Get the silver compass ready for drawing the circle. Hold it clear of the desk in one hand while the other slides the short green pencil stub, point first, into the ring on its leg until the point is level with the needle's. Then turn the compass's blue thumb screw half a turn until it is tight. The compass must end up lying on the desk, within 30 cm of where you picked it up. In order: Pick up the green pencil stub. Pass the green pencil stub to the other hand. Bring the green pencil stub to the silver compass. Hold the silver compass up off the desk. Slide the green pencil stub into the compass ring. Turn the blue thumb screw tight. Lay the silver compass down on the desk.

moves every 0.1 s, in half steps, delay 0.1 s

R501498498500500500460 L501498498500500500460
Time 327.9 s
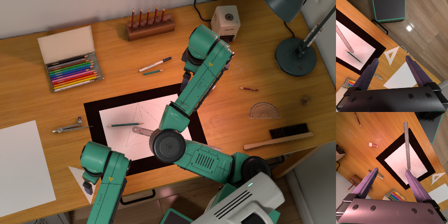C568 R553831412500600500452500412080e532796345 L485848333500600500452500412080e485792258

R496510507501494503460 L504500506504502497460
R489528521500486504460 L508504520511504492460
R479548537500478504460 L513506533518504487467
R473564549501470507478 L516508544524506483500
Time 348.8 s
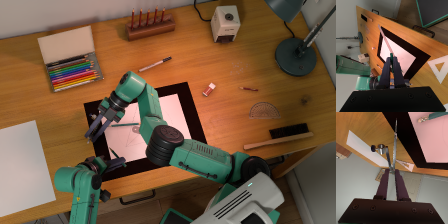C568 R476874373446558440584534458016e531804347 L503852349557570543451571450007e481815250

R542492483506466514500
R540492482506466514500e504498513
R541492480504464515500e508494524
R542490483504464515500e508494524
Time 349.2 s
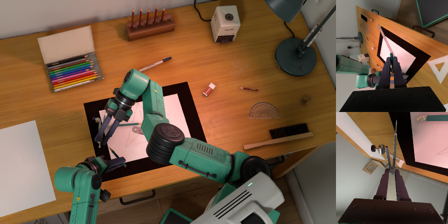C568 R484873369456556430587545481016e532804349 L503852349557570543451571450007e481815250

R544492484504466513500e506492514
R544492484504466513500e507488513
R542492483504466515500e507490513
R542492483504466515500e507488513
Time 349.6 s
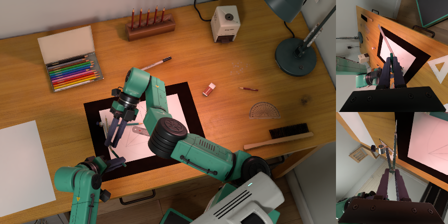C568 R493871366469554422583555505016e533802352 L503852349557570543451571450007e481815250

R543492486504466513500e507484508
R543492486506464514500e504486504
R543494486506464514500
R543494486504466513500e503488499 L503500499
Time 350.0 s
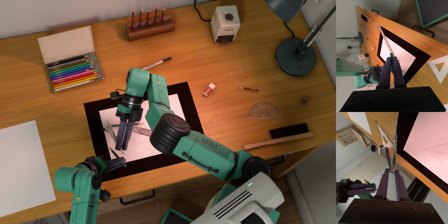C568 R502870363483554417572563527016e534798353 L503852349557570542451571450007e481815250

R541494485504466515500e505482503 L511508505
R540494487504466515500e504484497 L521520512
R537494489504470511500e500490491 L527528518
R529494492503478508500 L529532519498500499500
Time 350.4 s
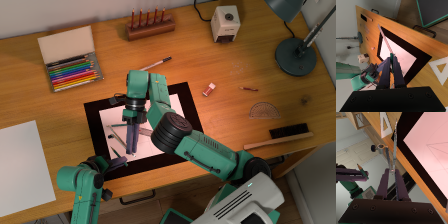C568 R511869360498556417556570546016e535794352 L504855350557570542451571450007e482816251

R516496495502488505500 L525530517
L521524512
L515516510
L513510506
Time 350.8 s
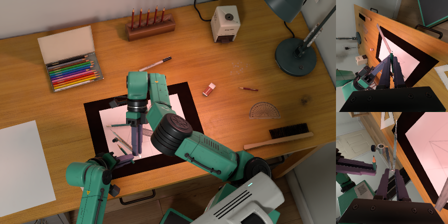C568 R514869360505557418548571552016e535793351 L510861354558570542451571449007e483819255

L508504502
hold
hold
hold
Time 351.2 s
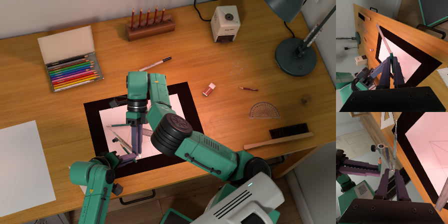C568 R514869360505557418548571552016e535793351 L511863355558570542451571449007e483820255

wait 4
R499498497 L496504504501498503500
L491508513501496503500
L489506517
L488502514
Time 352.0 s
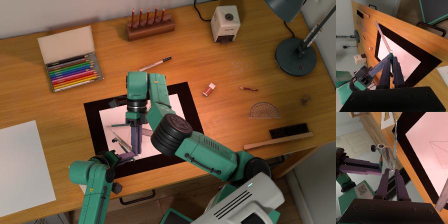C568 R514869359504557418548571552016e535793351 L509864358556571543451570448007e484820257

L489500513
L491500509
L496498504
L500498500
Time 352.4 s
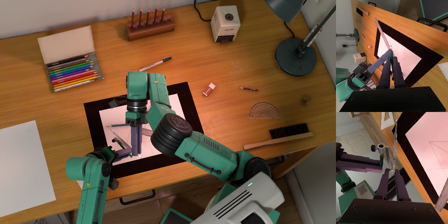C568 R514869360504557418548571552016e535793351 L507864360556571543451570448007e484820260

hold
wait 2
L499500502e501494507
L495502506
L495500506
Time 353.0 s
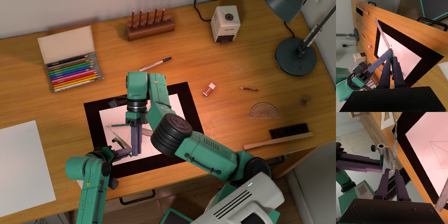C568 R514869359504557418548571552016e535793351 L507864360556571543451570448007e484820260

L496498504
L497496501
L499496497
L497494496
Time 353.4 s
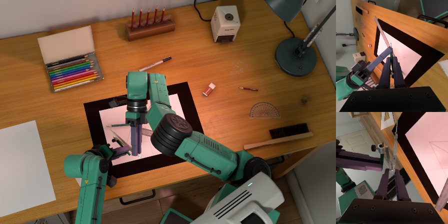C568 R514869360504557418548571552016e535793351 L506865362556571543451570448007e485819262

hold
L497498501
R504500497 L496500503
hold
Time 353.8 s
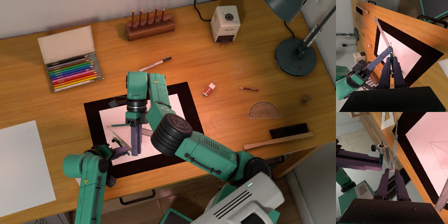C568 R514869359504557418548571552016e535793351 L505864362556571543451570448007e485819262

L500498500
hold
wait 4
L500496496
hold
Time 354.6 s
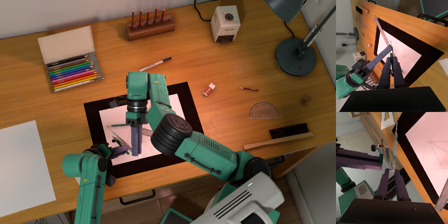C568 R514869359504557418548571552016e535793351 L505864362556571543451570448007e485819263

hold
hold
L501500503504492504500
L500504504509486509500
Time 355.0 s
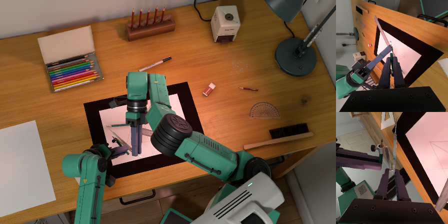C568 R514869359504557418548571552016e535793351 L505864362556571543451570448007e485819263

L499502506509486509500
L495502506507490508500
L490500511506494505500
L487500513503496504500
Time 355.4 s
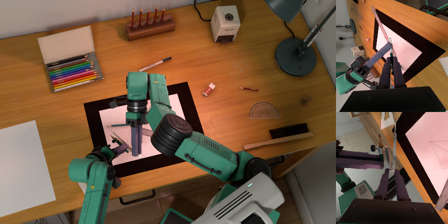C568 R514869359505557418548571552016e535793351 L504865364547571552451570448007e484819258

L487498512
L491498509
L496498504
hold
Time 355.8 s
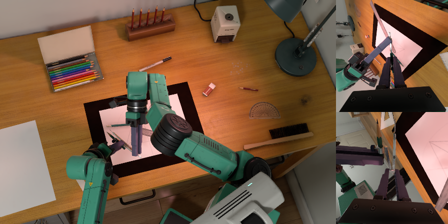C568 R514869359504557418548571552016e535793351 L501865367546571553451570448007e484819260

L501498498502498501500
hold
hold
L501498498500500500517
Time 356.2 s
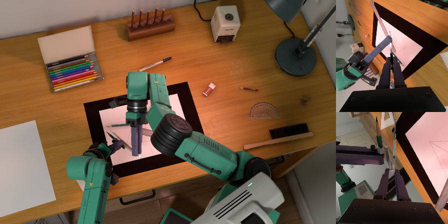C568 R514869359504557418548571552016e535793351 L501865367545571554452570448007e484819260

hold
hold
hold
L501498498
L491494500500502500500
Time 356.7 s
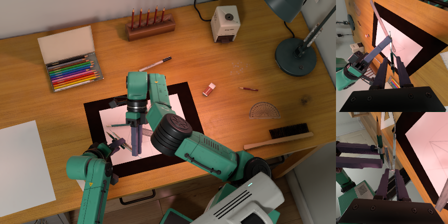C568 R514869359504557418548571552016e535793351 L501865367545571554452570448024e484819260

L482490504501502498500
L477488506501502498500
L478488504499502497500
L487490503
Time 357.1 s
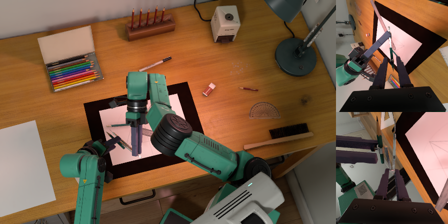C568 R514869359504557418548571552016e535793351 L496863368547570553452571449024e485819264

hold
hold
L501498498502500501496
hold
hold
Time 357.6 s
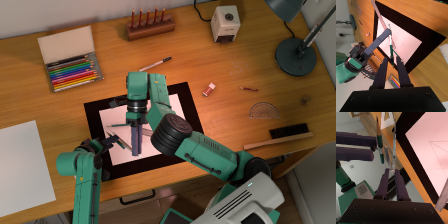C568 R514869359504557418548571552016e535793351 L495863369547570553452571449024e485819264

L502498496500500500496
L504498497500500500496
L504498497500500500496
L501498498500500500496
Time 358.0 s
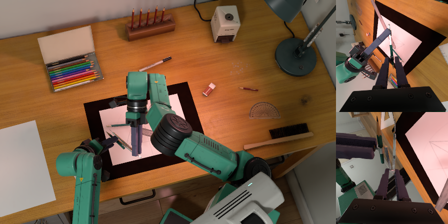C568 R514869359504557418548571552016e535793351 L495863368548570553452571449016e485819264

L501498498500500500496
L501498498500500500497
hold
L502498496504506504500
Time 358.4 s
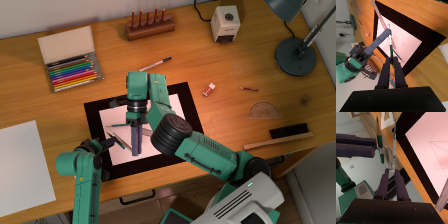C568 R514869359504557418548571552016e535793351 L495863369548570553452571449010e485819264

L504498497523532525497
L503498499541562547500e504506502
L501498498552576557500
L501498498553580560500
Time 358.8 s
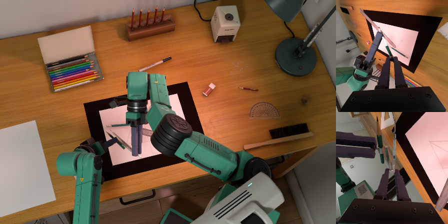C568 R514869359504557418548571552016e535793351 L495863369547570553425564482010e486820264

L502500496553580560500
L501500498555580561500e504508502
L501498498555578561500
L501498498555578561500
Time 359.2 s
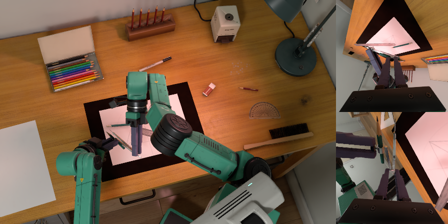C568 R514869359505557418548571552016e535793351 L495863369547570553416519550010e486822264

L501498498554580558500
L501498498554580558500
L501500498555578561500e501504503
L501498498555578561500
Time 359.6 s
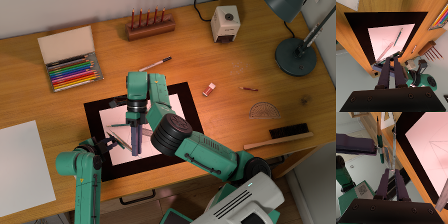C568 R514869359504557418548571552016e535793351 L496863368548570552462463585010e487825265

L501498498555580561500
L501498498556580559500
L501498498556578559500
L501498498550572556500
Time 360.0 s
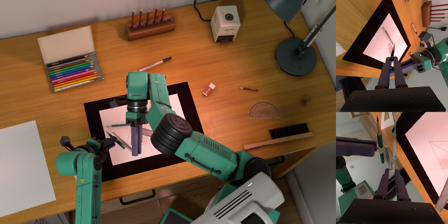C568 R514869359504557418548571552016e535793351 L496863368548570553533430563010e488826265

L501498498531546536500
L503498499513518513500
hold
R501498498
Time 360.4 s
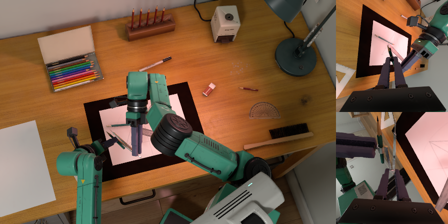C568 R514869359504557418548571552016e535793351 L496863369547570553563431536010e488827265

L502498496500500500525
hold
hold
hold
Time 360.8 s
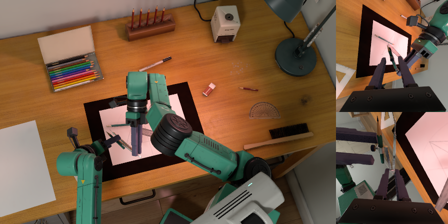C568 R514869359505557418548571552016e535793351 L496863368547571553563431536035e488828265

hold
L496492494
L492484489e495488493
L486474479
R499498497 L480466472
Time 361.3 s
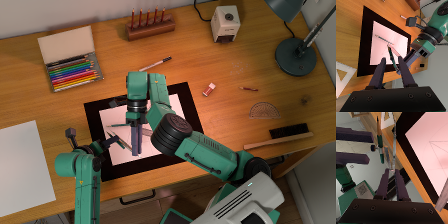C568 R514869360504557418548571552016e535793351 L494861367547570553563431536035e487827264

R491498500499508497500 L473454464
R480500504499516493500 L467448459
R471502508496526489500 L468450462
R464502509496532487500 L473458469
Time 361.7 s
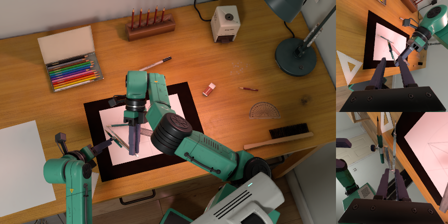C568 R511869360500556417554569547016e535794351 L488851360547570553563431536035e485823259

R462502510496534487500 L486474479
R461502512496534487500
R461504512496534487500
R461504512496534485500
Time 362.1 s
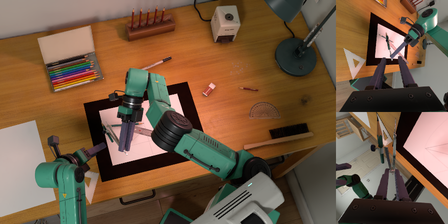C568 R502870363486554417571564529016e535797354 L485847356547570553563431536035e483821256

R461504512496534485500
R462504510496534487500
R461504512497534487500
R462504513497534487500
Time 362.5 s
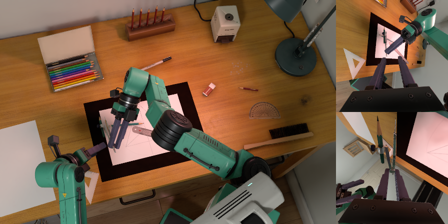C568 R493871366469553421583555505016e536798355 L485847356547570553563431536035e483821257

R462502513496534487500
R462504513496534485500
R460504513496534485500
R462504514496534487500
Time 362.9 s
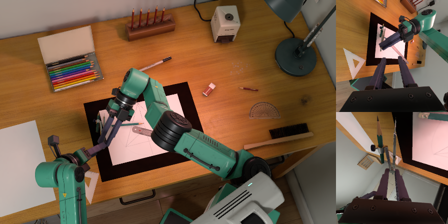C568 R485873369458555428587546485016e535798355 L485847357547570553563431536035e484821257

R462504514496534487500e492510485
R462504513498534486500e487510476
R462504513498534486500
R463504515496534487500
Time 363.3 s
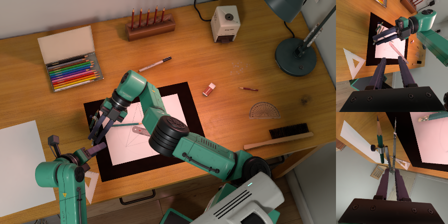C568 R476874372447558438585536462016e534799352 L485847357547570553563431536035e484821257

R463504515496534487500
R463504515496534487500
R464504513496534485500
R466506514496534485500
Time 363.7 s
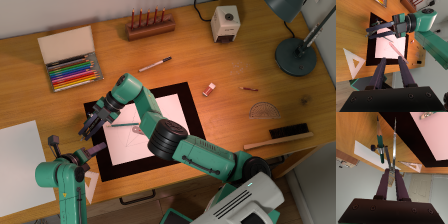C568 R468875376440562449576525440016e533799349 L485847357547570553563431536035e484821257

R465504516498534486500
R465504516497534487500
R463504515496534487500
R465506516496534485500
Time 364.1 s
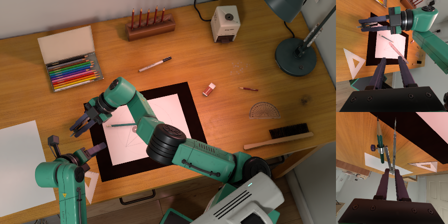C568 R460877379436567463561515422016e532798346 L485847356547570553563431536035e484821257

R468504515496534485500
R468504515496534487500
R468504515496532487500
R468508515498532486500
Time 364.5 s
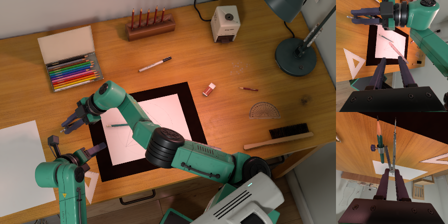C568 R452878383436573476541506409016e531799344 L485847356547570553563431536035e483821257

R468516515498534486500
R471528514497532487500
R482544509497520492500e500554513
R493556505499510497500e504560515
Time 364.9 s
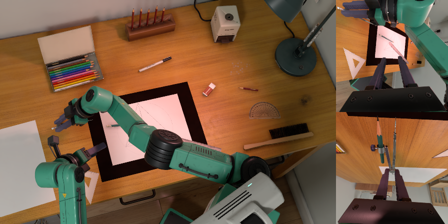C568 R445885386441580489519501402016e531807345 L485847356547570553563431536035e483821257

R500550500e503554513
R503536499e504542509
R505524498
R504514497
